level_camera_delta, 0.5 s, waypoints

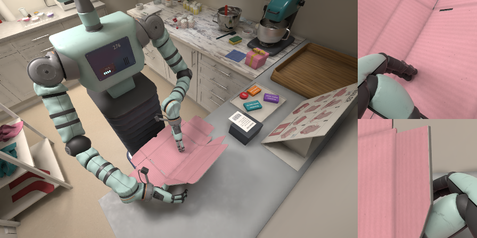R -43 702 188, 68 51 53, 65 -9 -75, 41, tips 12 14 104, 18 67 105, 4 68 105. L -62 758 427, -5 100 5, -38 -7 92, 81, tips 13 11 103, 18 -89 104, 3 -91 105. Base. Camera 1676, -6 79 60, 100 7 0

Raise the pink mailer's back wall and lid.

R445517558502488499505t504495500i500500499m500499500 L497509503504501503500t500500500i500500500m505506502 B500500500
